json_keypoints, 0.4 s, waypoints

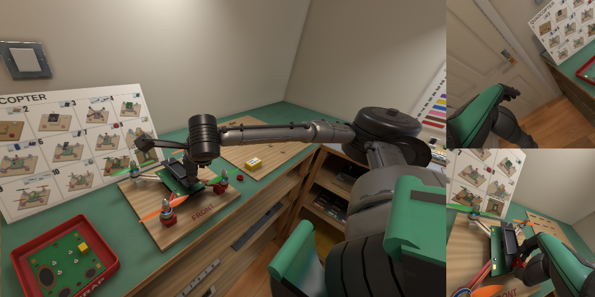R 436 -305 967, 7 -3 -100, 80 -60 8, 15, tips 14 31 124, 24 62 125, 5 61 125, -10 42 56, -22 42 51. L 431 286 1086, 1 0 -100, -100 1 -1, 96, tips 15 12 123, 21 -106 124, 4 -106 125, -13 -107 122, -28 -104 102. Base. Head -46 26. Camera 127 -66 1303, 56 -64 -52, -71 -70 10
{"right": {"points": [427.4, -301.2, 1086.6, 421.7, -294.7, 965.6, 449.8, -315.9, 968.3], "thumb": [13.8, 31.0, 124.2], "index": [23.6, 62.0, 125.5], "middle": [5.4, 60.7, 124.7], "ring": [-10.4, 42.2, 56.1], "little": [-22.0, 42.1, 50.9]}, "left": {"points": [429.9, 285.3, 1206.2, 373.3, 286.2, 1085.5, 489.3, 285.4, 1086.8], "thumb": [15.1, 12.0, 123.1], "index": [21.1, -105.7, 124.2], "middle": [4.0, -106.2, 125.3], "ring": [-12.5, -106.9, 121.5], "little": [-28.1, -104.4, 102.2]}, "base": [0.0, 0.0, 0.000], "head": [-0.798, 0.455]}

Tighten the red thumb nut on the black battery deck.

{"right": {"points": [438.0, -295.1, 1085.5, 437.5, -294.8, 965.1, 439.0, -315.3, 966.8], "thumb": [18.7, 53.2, 117.1], "index": [22.0, 49.4, 121.7], "middle": [5.3, 52.0, 120.9], "ring": [-10.6, 42.4, 56.0], "little": [-21.5, 41.7, 51.1]}, "left": {"points": [430.5, 285.9, 1205.7, 373.8, 286.7, 1085.1, 489.8, 285.9, 1086.3]}, "base": [-0.1, 0.0, 0.000], "head": [-0.796, 0.455]}
